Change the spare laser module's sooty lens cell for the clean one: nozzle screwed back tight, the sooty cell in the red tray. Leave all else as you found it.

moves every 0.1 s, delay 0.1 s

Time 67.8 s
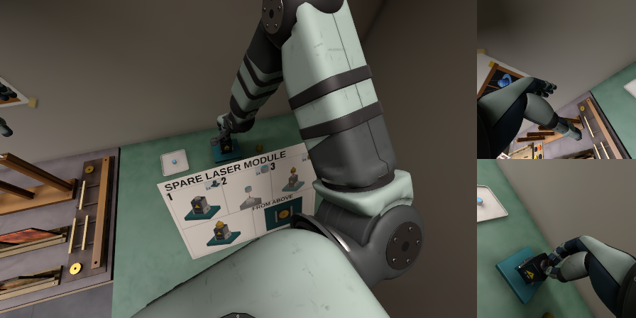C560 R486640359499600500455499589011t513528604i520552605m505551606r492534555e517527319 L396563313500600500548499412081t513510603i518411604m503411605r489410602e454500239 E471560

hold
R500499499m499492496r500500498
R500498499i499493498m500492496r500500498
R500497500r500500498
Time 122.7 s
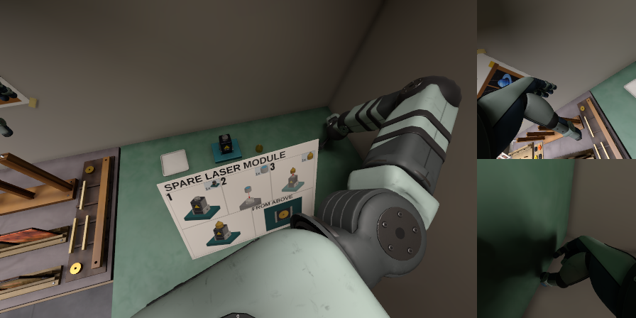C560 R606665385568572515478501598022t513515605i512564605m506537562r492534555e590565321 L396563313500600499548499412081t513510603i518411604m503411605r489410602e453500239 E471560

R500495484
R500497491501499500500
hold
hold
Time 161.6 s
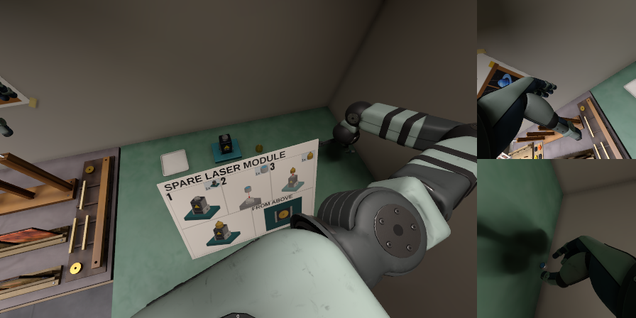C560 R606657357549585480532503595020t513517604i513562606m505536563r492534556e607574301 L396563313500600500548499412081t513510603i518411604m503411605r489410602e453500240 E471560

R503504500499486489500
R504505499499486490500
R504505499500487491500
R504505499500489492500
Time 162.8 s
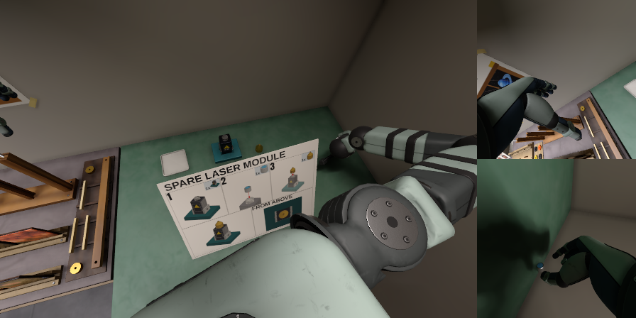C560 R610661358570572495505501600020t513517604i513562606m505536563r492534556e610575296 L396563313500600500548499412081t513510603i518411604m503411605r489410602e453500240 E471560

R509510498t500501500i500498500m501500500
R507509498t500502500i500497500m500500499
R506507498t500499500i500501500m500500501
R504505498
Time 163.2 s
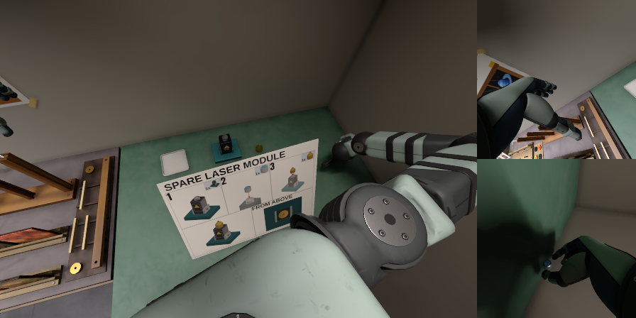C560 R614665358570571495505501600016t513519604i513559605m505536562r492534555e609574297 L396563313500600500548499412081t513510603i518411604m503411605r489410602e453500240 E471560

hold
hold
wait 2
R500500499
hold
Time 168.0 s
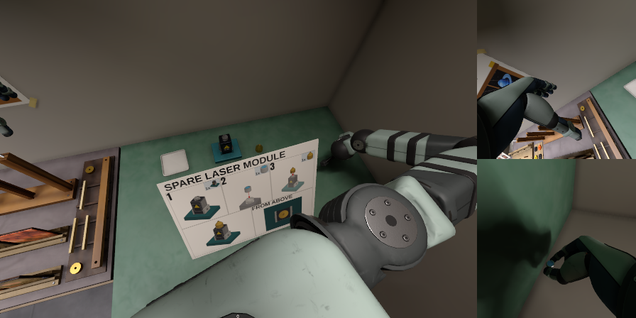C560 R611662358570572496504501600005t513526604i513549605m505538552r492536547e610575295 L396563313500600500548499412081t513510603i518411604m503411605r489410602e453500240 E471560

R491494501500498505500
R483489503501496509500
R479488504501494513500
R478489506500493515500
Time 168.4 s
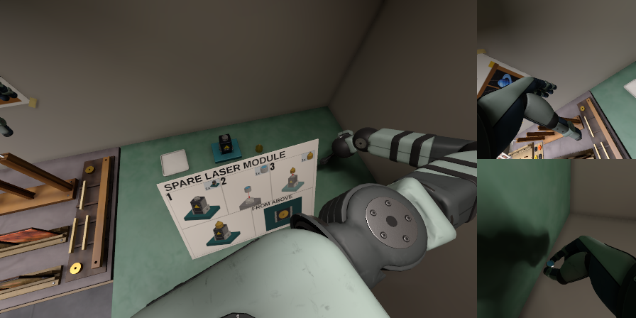C560 R606659359563578499500501600005t513526604i513549605m505538552r492536547e612575289 L396563313500600499548499412081t513510603i518411604m503411605r489410602e453500240 E471560

R478491506499493516500
R478493506499493516500
R479494506499493516500
R480495506498493516500
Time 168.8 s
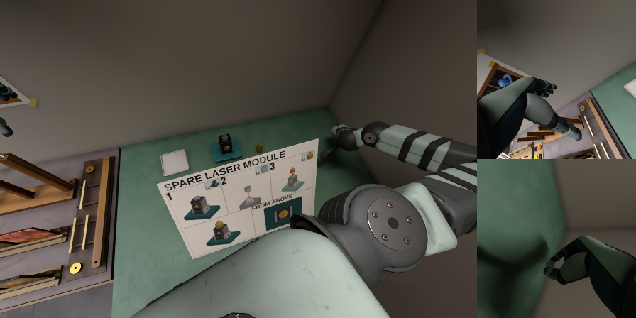C560 R596657362543590504489501599005t513526604i513549605m505538552r492536547e614576285 L396563314500600500548499412081t513510603i518411604m503411605r489410602e453500240 E471560

R480496505498493516500
R480496506498493516500
R481496506497493516500t502511497
R480497506496493516500
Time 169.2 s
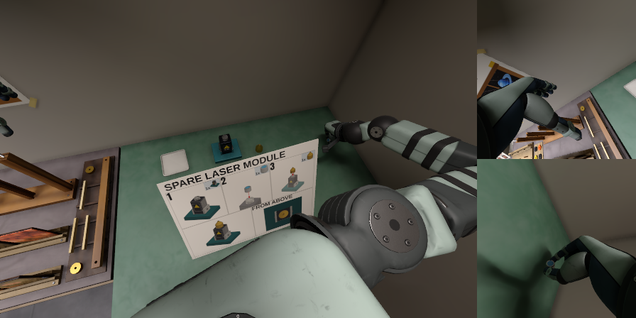C560 R586656365520598504479501598005t513526604i513549605m505538552r492536547e614576285 L396563314500600500548499412081t513510603i518411604m503411605r489410602e453500240 E471560

R480498506496493516500
R481499506495493515500
R481499505495493515500
R480499506495493515500
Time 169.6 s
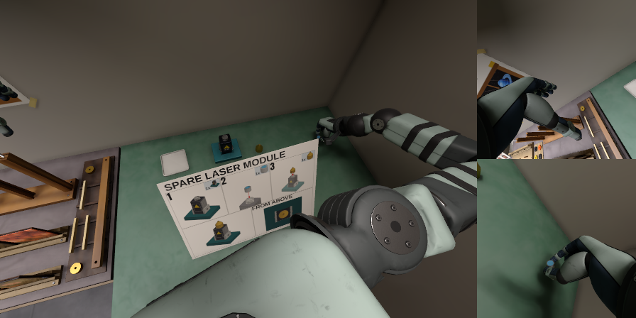C560 R577655368497600497468501595005t513526604i513549605m505538552r492536547e612576290 L396563314500600500548499412081t513510603i518411604m503411605r489410602e453500240 E471560

R480500506495493515500
R480501506494494515500
R480502506493494515500
R480502506493493515500
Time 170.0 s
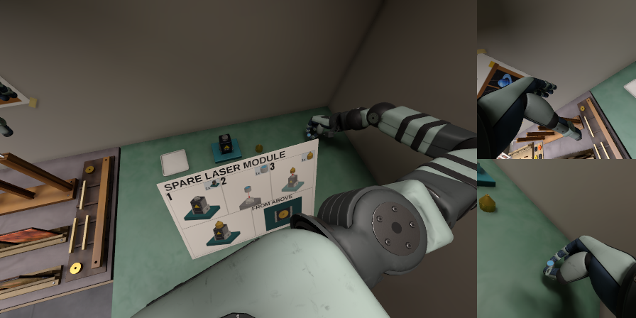C560 R568656371475596488459501591005t513526604i513549605m505538552r492536547e608574298 L396563313500600500548500412081t513510603i518411604m503411605r489410602e453500240 E471560

R480503506493493515500
R479504506493493515500
R479505506493493514500
R479506506492494514500
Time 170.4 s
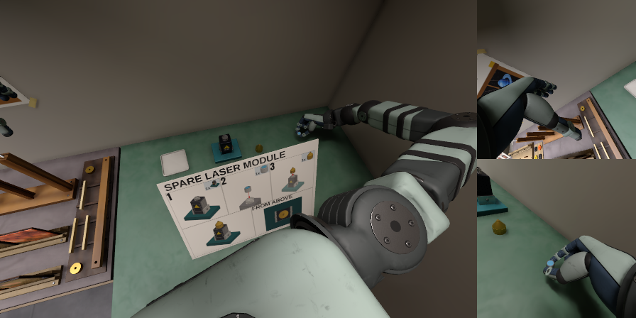C560 R559657374457586474449500586005t513526604i513549605m505538552r492536547e600573312 L396563313500600500548500412081t513510603i518411604m503411605r489410602e453500240 E471560

R477508506491494513500
R476511504492493513500
R481513502494495510500
R489513499496497506500
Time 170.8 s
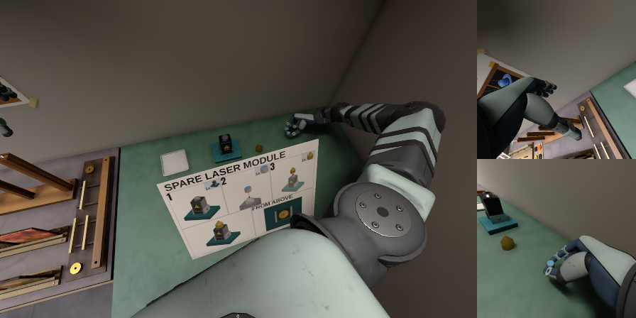C560 R549661377445573459440501580005t513526604i513549605m505538552r492536547e588585321 L396563313500600500548499412081t513510603i518411604m503411605r489410602e453500239 E471560

R495507499
hold
hold
hold
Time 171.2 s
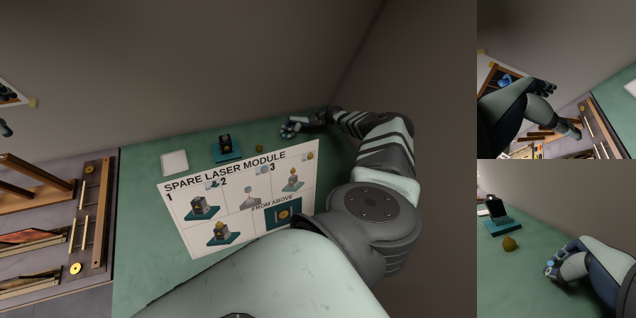C560 R547664377444570456439500579005t513526604i513549605m505538552r492536547e586589321 L396563313500600500548500412081t513510603i518411604m503411605r489410602e453500239 E471560

hold
hold
hold
hold
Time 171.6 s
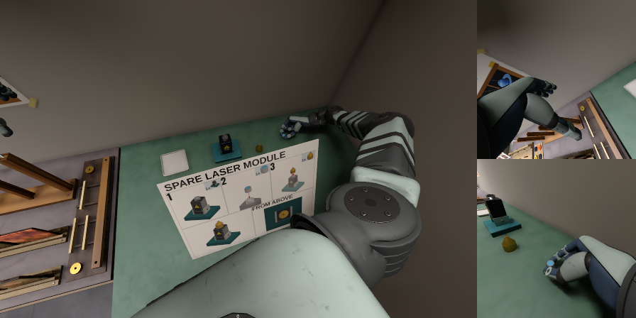C560 R547664377444570457439500579005t513526604i513549605m505538552r492536547e586589321 L396563313500600500548499412081t513510603i518411604m503411605r489410602e453500239 E471560

hold
hold
R499498498
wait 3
R500502498
R500504498
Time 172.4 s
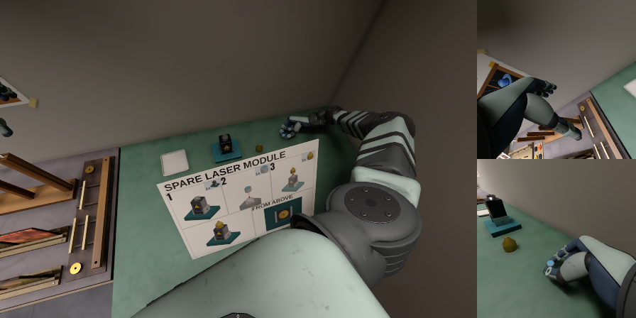C560 R547664377444570457439500580005t513526604i513549605m505538552r492536547e586589321 L396563313500600500548499412081t513510603i518411604m503411605r489410602e453500239 E471560

R499504498
R499503499
R499502499
R500501498
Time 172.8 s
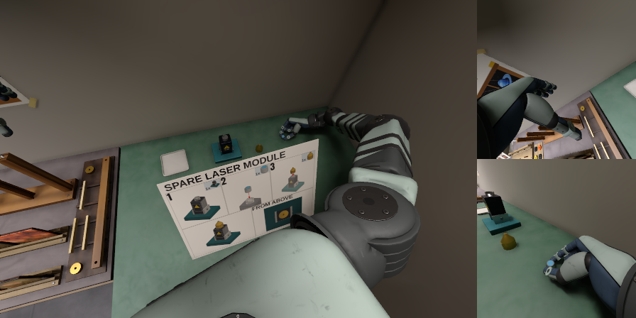C560 R547666377444570457439500579005t513526604i513549605m505538552r492536547e585591321 L396563313500600500548499412081t513510603i518411604m503411605r489410602e453500239 E471560

hold
hold
hold
Rt500511497
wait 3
Rt500505498i501495498
Rt500499500i500499500
Ri500501500
hold
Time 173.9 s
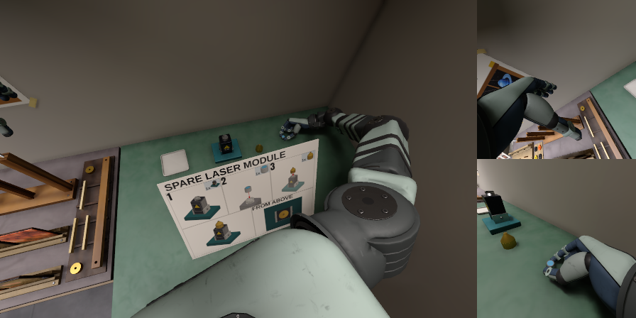C560 R547666377443570457439500579007t513524604i513550605m505538552r492536547e585591321 L396563313500600500548500412081t513510603i518411604m503411605r489410602e453500240 E471560

R499500499t500499500i500502500
hold
Rt500495500i499507500m500500501
Rt499491500i499513500m500500502r500499504
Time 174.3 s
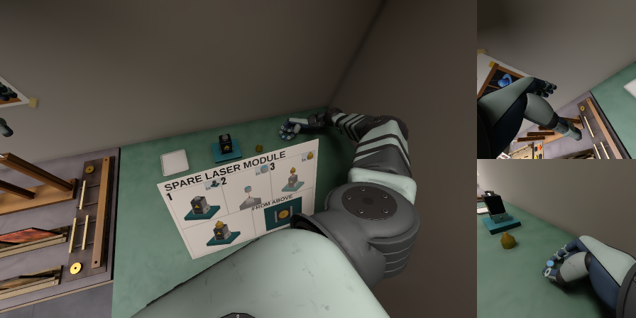C560 R547666377444570457439500579009t514523604i514551605m505538553r492536547e585592322 L396563313500600500548500412081t513510603i518411604m503411605r489410602e453500240 E471560

Rt499487500i499518500m500499506r500498505
Rt498488500i499517500m500500505r500498506
Rt498490499i499513499m500500505r500499505
Rm500500504
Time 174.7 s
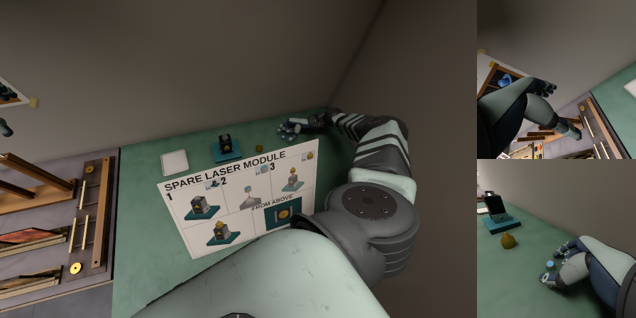C560 R547666377443570457439500579030t513510604i513568605m505537558r492534553e585592322 L396563313500600500548500412081t513510603i518411604m503411605r489410602e453500240 E471560

Rt499501500i500503500m500499504
Rt499504501i500496501
Rt500505501i500494501
Rt499505500
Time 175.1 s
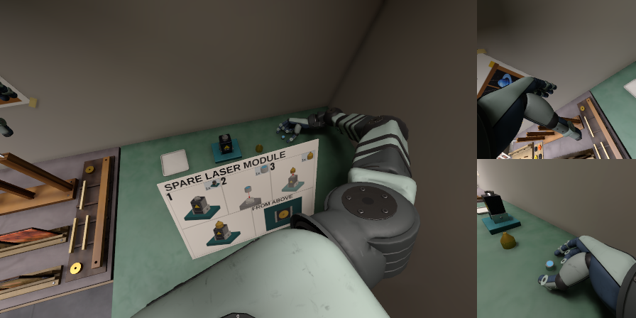C560 R547666377443570457439500579029t513511605i513569605m505536562r492534555e585592322 L396563313500600500548500412081t513510603i518411604m503411605r489410602e453500240 E471560

Rt499504500i500495500
Rt499504500i500496500
Rt499508499i500492499m500500498r500500498
R499493498500499499500t500512498i501488498m500500497
R498483498502498498500t500512498i501489498r500500497
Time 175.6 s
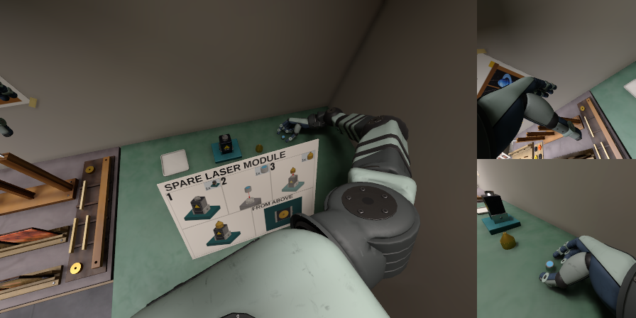C560 R547666377444570456439500579020t514517604i513561605m505536561r492534554e585590322 L396563313500600500548499412081t513510603i518411604m503411605r489410602e453500240 E471560

R498477499505495495500t499496501i499505501m500500502r500500502
R498479498507493492500
R499486498507493492500
R500493498t500496500
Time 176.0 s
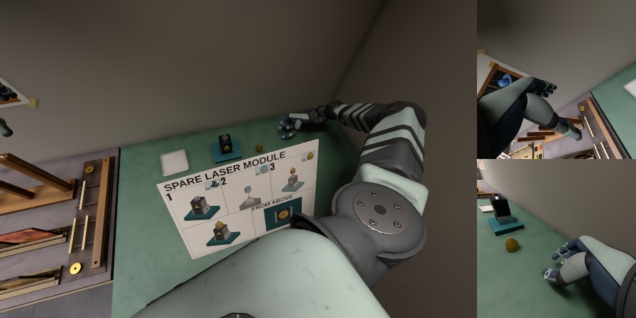C560 R547659377453578458433500575019t512517605i513562605m506536562r492534555e587577323 L396563313500600500548500412081t513510603i518411604m503411605r489410602e453500239 E471560

hold
hold
R499497498504497496500
R498495497509494491500
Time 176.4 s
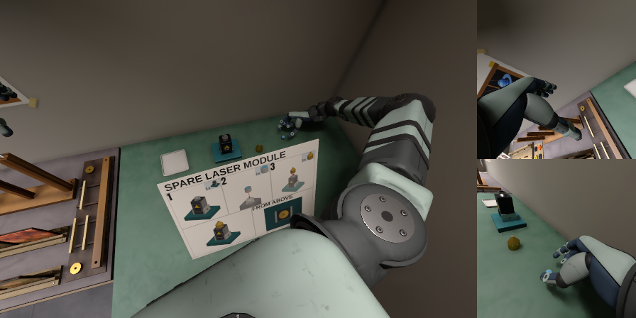C560 R547658376456580459432500573023t512515604i512564605m505536562r492534556e588575323 L396563313500600499548499412081t513510603i518411604m503411605r489410602e453500239 E471560

R497494497511493490500
R498495497511492490500
R499495497511492490500
R499495497512492490500
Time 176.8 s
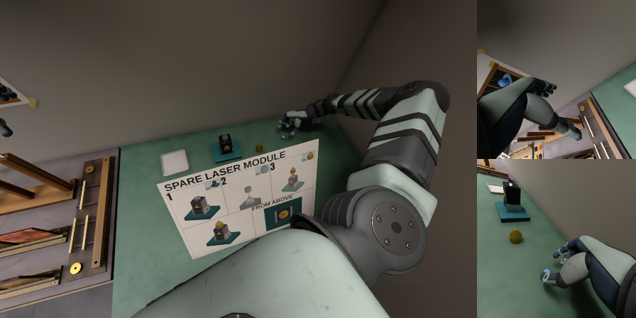C560 R547657376473591469424500565023t512515604i512564605m505536562r492534556e588566324 L396563313500600500548499412081t513510603i518411604m503411605r489410602e453500239 E471560

R499496497512493491500
R499496496512493491500
R499495496512493491500
R499495496512492492500
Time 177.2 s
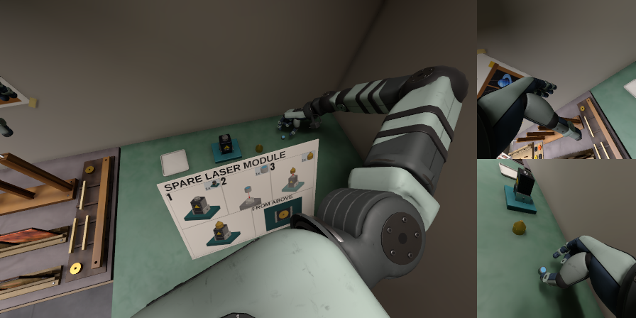C560 R547656376488598483417500556023t512515604i512564605m505536562r492534556e588559322 L396563313500600499548499412081t513510603i518411604m503411605r489410602e453500239 E471560

R499496497512492492500
R499497497511494493500
R499497497507497496500
hold
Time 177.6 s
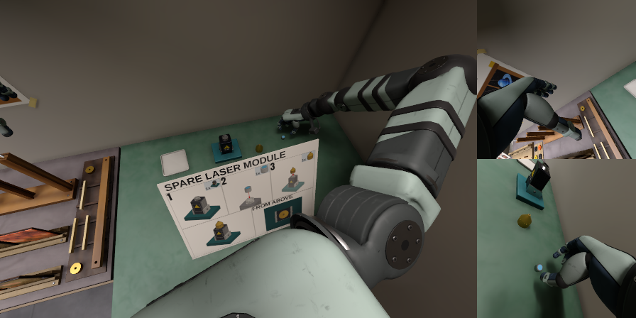C560 R547655376500600499412500548023t513515604i512564605m505536562r492534556e588555321 L396563313500600500548499412081t513510603i518411604m503411605r489410602e453500239 E471560

hold
R500499499
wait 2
Rt500499500i500501500
Rt500494501i501507501m499501510
Rt500486501i503515501m499508527
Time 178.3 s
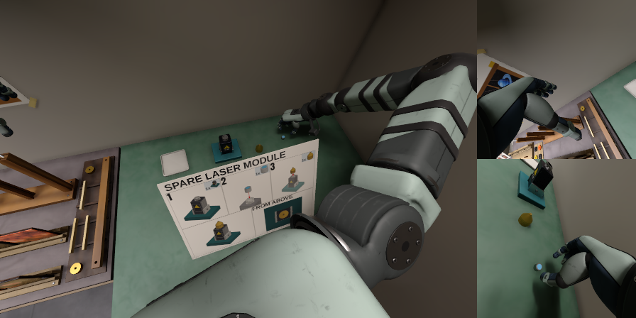C560 R547655376500600500412500548023t512514604i512564605m505536563r492534556e588554321 L396563313500600500548499412081t513510603i518411604m503411605r489410602e453500239 E471560

Rt501483500i504521499m499532539
Rt501483498i505517498m500550531
Rt500488498i502510498m501544515
Rt500491498i503504499
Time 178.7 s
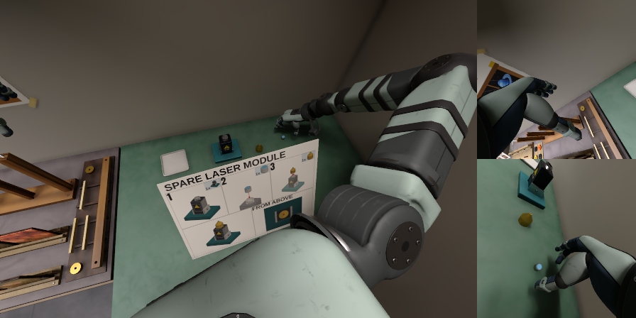C560 R547655376500600500412500548071t513496604i517586605m504573605r492534556e588555321 L396563313500600500548499412081t513510603i518411604m503411605r489410602e453500239 E471560

Rm501510500
Ri502501500
hold
hold
